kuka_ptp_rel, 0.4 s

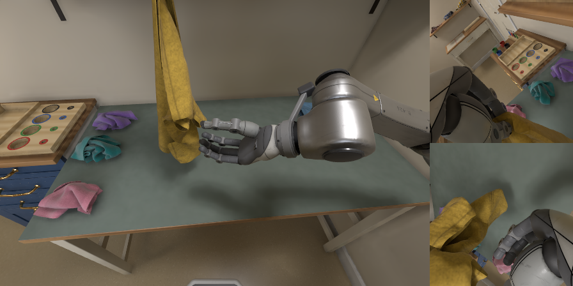R joints 56 58 -38 140 -108 53 10, 417 15 1088, 21 97 12, 25 7 -97, 39, tips 14 23 134, 25 78 135, 6 79 135, -11 79 131. L joints 153 37 -125 70 -54 115 -62, 514 90 1328, 0 0 -100, -8 -100 0, 0, tips 19 -51 131, 23 -66 136, 5 -59 135, -12 -55 131. Torso joints 648. Base. Head 0 46. Camera 135 -1 1347, 69 0 -72, 0 -100 0

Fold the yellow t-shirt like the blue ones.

R: PTP_REL {A1 2.65, A2 -5.28, A3 -1.92, A4 -2.13, A5 -3.49, A6 2.77, A7 2.46}
R: GRIP(35.7)
R: SET_thumb({thumb_x 0.0, thumb_y 2.5, thumb_z -0.1})
R: SET_index({index_x 0.0, index_y -1.1, index_z 0.0})
R: SET_middle({middle_x 0.0, middle_y -2.8, middle_z 0.0})
R: SET_ring({ring_x 0.0, ring_y -2.9, ring_z 0.0})
